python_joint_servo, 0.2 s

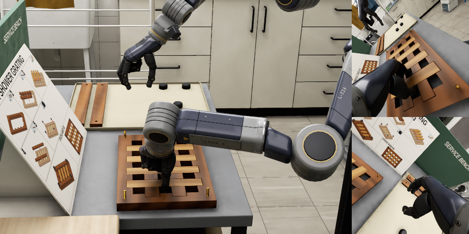R joints 66 98 -111 105 59 -43 59, 510 -288 1008, 0 0 -100, 100 -2 0, 44, tips 15 17 124, 24 76 126, 7 77 126, -10 40 66, -21 39 60. L joints 29 52 -64 64 80 -82 -75, 511 93 900, 0 0 -100, 13 99 0, 16, tips 15 -25 125, 15 -68 126, 7 -45 62, -10 -43 56, -22 -42 51. Torso joints 657. Base. Camera 733 1140 1545, -21 -89 -41, -98 22 2
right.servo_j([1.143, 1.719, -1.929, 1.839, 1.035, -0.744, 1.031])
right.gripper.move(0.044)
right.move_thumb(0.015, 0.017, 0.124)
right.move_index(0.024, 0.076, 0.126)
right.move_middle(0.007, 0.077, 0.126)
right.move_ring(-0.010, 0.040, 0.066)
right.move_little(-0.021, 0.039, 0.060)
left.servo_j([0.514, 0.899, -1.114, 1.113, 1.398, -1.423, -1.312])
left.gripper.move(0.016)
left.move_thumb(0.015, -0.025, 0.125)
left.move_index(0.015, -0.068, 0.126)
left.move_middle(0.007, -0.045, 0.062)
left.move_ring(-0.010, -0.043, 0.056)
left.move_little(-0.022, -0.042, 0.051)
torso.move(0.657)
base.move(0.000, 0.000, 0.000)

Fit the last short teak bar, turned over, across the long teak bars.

right.servo_j([1.133, 1.691, -1.968, 1.672, 1.123, -0.664, 0.897])
right.move_index(0.023, 0.076, 0.126)
right.move_ring(-0.010, 0.040, 0.065)
right.move_little(-0.022, 0.039, 0.059)
left.servo_j([0.514, 0.902, -1.113, 1.114, 1.399, -1.426, -1.311])
left.gripper.move(0.018)
left.move_thumb(0.015, -0.023, 0.125)
left.move_index(0.015, -0.069, 0.126)
left.move_ring(-0.010, -0.044, 0.056)
left.move_little(-0.021, -0.041, 0.051)
